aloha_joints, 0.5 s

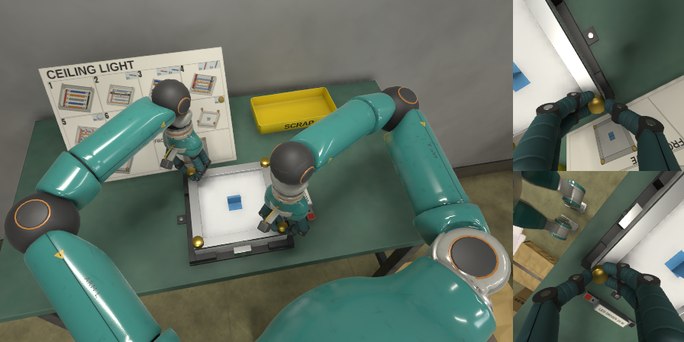R joints 121 48 -61 129 -76 100 -102, 341 -40 72, 1 -2 -100, 86 52 0, 13, tips 0 -16 145, 12 14 146, -12 15 146. L joints 129 54 -82 86 -77 91 105, 571 101 70, 0 0 -100, 71 70 0, 13, tips 0 15 145, 12 -14 146, -12 -16 146. Torso joints 313. Base. Camera 66 158 738, 53 -25 -81, -41 -91 1
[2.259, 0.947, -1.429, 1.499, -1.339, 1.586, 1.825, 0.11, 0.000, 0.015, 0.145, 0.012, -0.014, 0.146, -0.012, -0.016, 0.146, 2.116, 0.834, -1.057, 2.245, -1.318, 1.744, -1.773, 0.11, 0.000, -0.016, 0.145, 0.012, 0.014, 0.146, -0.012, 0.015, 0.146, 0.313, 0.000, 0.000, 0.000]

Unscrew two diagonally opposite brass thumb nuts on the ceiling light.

[2.297, 0.955, -1.482, 1.506, -1.305, 1.555, 2.694, 0.00, 0.000, -0.009, 0.132, 0.012, 0.003, 0.138, -0.012, 0.003, 0.138, 2.104, 0.832, -1.036, 2.242, -1.319, 1.757, -2.651, 0.00, 0.000, 0.008, 0.133, 0.012, -0.004, 0.138, -0.012, -0.006, 0.137, 0.312, 0.000, 0.000, 0.000]
